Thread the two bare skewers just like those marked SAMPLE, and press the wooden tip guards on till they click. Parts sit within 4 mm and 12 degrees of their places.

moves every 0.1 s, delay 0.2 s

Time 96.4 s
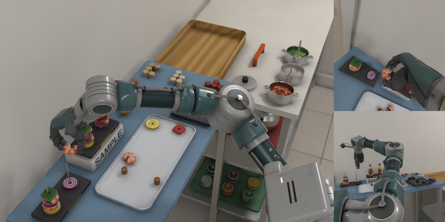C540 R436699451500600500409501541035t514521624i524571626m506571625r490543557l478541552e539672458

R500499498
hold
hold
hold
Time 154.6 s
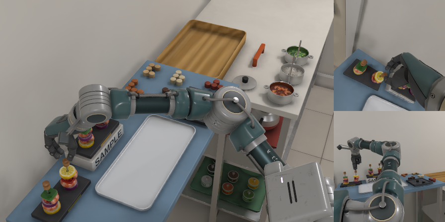C540 R433702447500600500409500541015t515531624i524562625m506562625r490540566l478539560e536671455

Ri500496500m500496500
R500500499t500504500i500496500m500496500
Rt500504500i500496500m500496500
Rt500504500i499496500m500496500
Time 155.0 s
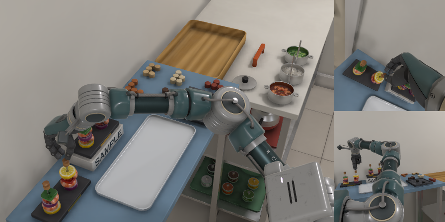C540 R433702447500600500409500541006t515536624i524557625m506557625r490540566l478539560e535671455

R501501498t500504500i499495500m500495500
Rt500504500i500496500
R501502499t500502500i500499500m500499500
R500503499t500508497i499496498m500496498r500500498l501500498
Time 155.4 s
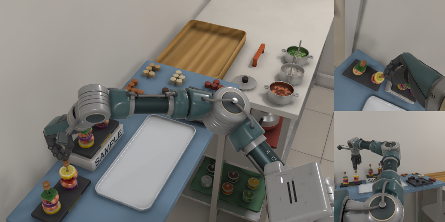C540 R432703447500600500409500541000t515541624i524552626m506552625r490540566l478539560e535671455

R500506499t501514494i498493497m500493496r500500497l501500497
R500507499r500500497e500500501
R501509499t500503499i499498499m500498499r500500497l501500497
R500512499i499498500m499499500r500500497
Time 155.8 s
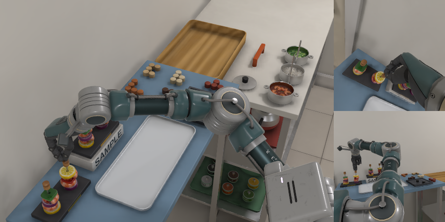C540 R433704447499600500409500541000t516543623i524551625m507550624r490540563l479539557e536671455

R499515500t500509498i499495499m499497499r500500497l500500498
R499518500t501515495i498492497m499495498l500500498
Rt501517493i498492496m500495497r500501497l500500498
Rm500494497l500501498
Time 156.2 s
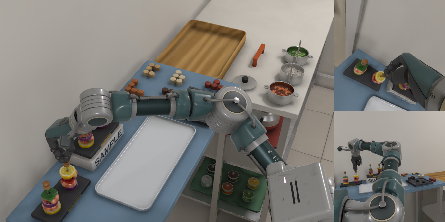C540 R433705446498600500409499541000t515543624i524550625m506549624r490540560l479540555e536671456

R498512501i498492497r500501498l500501498
R497505501r500501498
R497499501l500501499
R498494500t501516494r499501499l500501499
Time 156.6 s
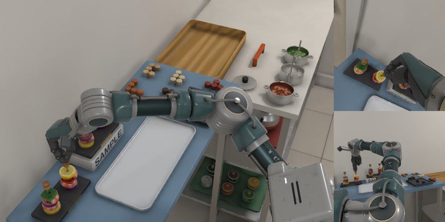C540 R433705447499600500409499541000t516544623i524550625m507548623r490541558l479541552e536671456

R500493500r499501499
Rr499501499
Rt501513495i497493497m499495498
Rr500501500
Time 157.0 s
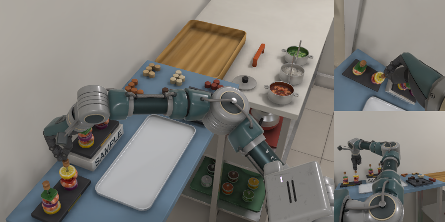C540 R432703447500600500409500541000t516544624i524550625m507549624r490542556l478542551e535671455

Ri498493497
Rt501512495i498493497r500500501
R502499498t500506498i499498499m499500499r500499502l500500501
R503499497t500494499i501509501m500510500r500498506l501499503
Rt499485500i500509500m500514501r500499505l500499505
Ri501512501m500514502l500499504
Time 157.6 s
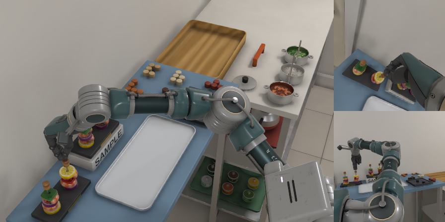C540 R433703447500600500409500541000t516544624i524551626m507549624r490542557l478542552e536670455

Ri499508500m500507501r500500502
R500501499t500497501r500500502l500500502
Rr500500502
R500502499r500500502
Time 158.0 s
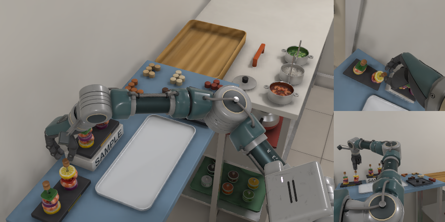C540 R433703447500600500409500541019t515530624i524564626m507564626r490541562l478540556e536670455

R501505498l501500501
R501510498
R501512498r500499501
R500511499l500499501
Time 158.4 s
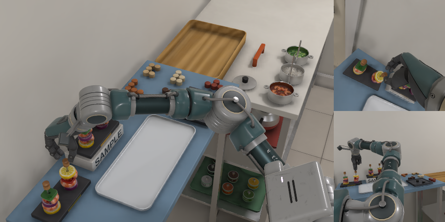C540 R433704447500600500409500541021t515529625i523565626m507565626r490541565l478540558e536671456

R500507499
hold
hold
Rl501500500
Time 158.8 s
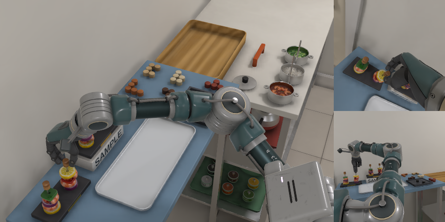C540 R433708447500600500409500541021t515529625i523565626m507565626r490540566l478539559e536673457

hold
Rt500506500i500494500m500494500
hold
R500500498t500503499i500498499m500499499
Rt500506498i500497499m499498499r500500499l500500499
Rt500503500m500498500r500500501l500500501
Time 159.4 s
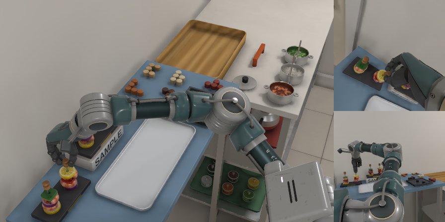C540 R433708447500600500409500541013t515533625i523560625m507561625r490540566l479539559e536673457

R500499499t500504499i500498500m500498500r500501500l500500501
R500498499t501508498i500497499m500497499r500500498l500500499
R500497499t501511497i499496499m500496498r500500497l501500497
R500496499t501510497i499497499r500500497
R500494499t501511497i499496499m500496498r500500497l501500497
Rt501510497r500500497
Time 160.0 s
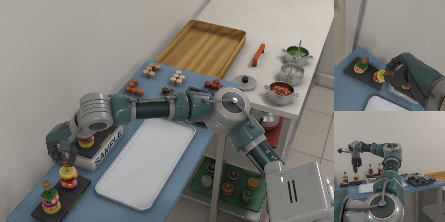C540 R433708447500600500409500541010t515533625i524559625m506559625r490540564l479539558e536673457

Rr500500497l500500498
Rt501509497i500497499m499497499r500500497l500500498
Rt501508498l500500498
Ri500498499m500498499r500501498l500501498
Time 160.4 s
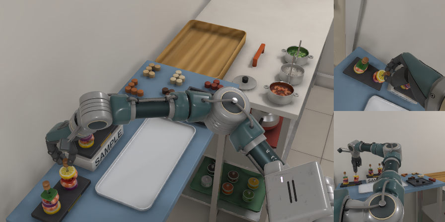C540 R433707447500600500409500541010t515533625i523558625m507559625r490540560l479539555e536672456

Rt500508498
Rr500502499
Rt500506499
Rt500502500i500499500m500499500r500500501
Rt500499500i500501500m500501500r500499500
Ri500502500r500499500
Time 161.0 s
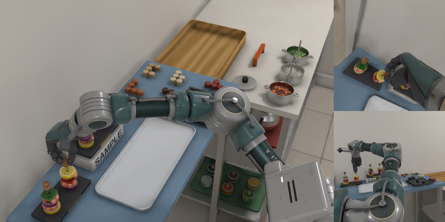C540 R433707447500600500409500541011t515532625i524558625m506559625r490542558l479540552e536672456

R501498498t500499499i500502500m500502500
R502490498t500498499i500503500m500503500e499493495
R504480497t500495500i500506500m500506500r500500501l500499501
R515472492t500490500i500511500m500511500r500498503l500500503
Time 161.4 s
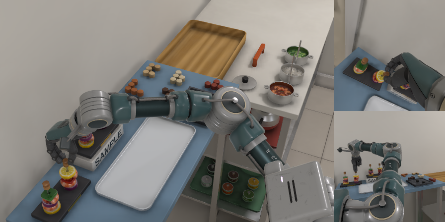C540 R433706447500600500409500541015t515531624i524561625m506561625r490541558l479540552e536671456

R527471486t500487500i500515500m500515500r500499506l500499503
R537471482t500484499i500517500m500517500
R540473481t500487500i500513500m500512500l500500502
R538476482t500492500m500507500r500500502l500500502e526485505
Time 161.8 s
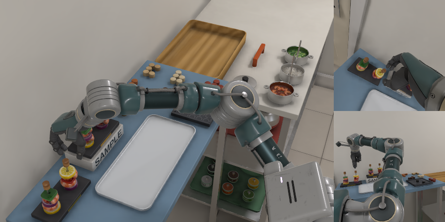C540 R440696443500600500409500541040t515519625i524574625m507575625r491539562l478539555e540667456

R534479484t500497500e523486503
R526484487r500500502l500500502
R517489490
R508494495l501500502
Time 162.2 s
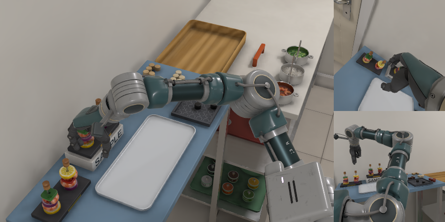C540 R456686436499600500409499541060t515509624i524584625m507584625r491540565l478539558e553660458

R503497497
hold
hold
hold
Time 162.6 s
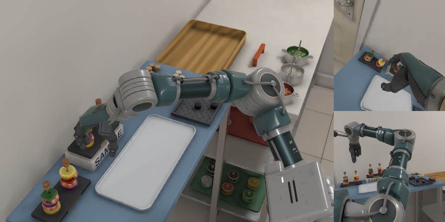C540 R458684435500600500409500541060t515509624i524584625m507584625r491540566l479539560e554659458

hold
hold
hold
hold
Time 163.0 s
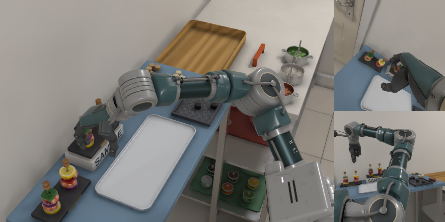C540 R458684435500600500409500541060t515509624i524584625m507584625r491540566l479539560e554659458

hold
hold
hold
hold
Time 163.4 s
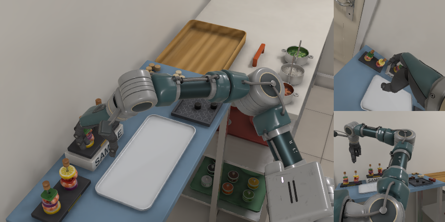C540 R458684435500600500409500541060t515509624i524584625m507584625r491540566l479539560e554659458

done
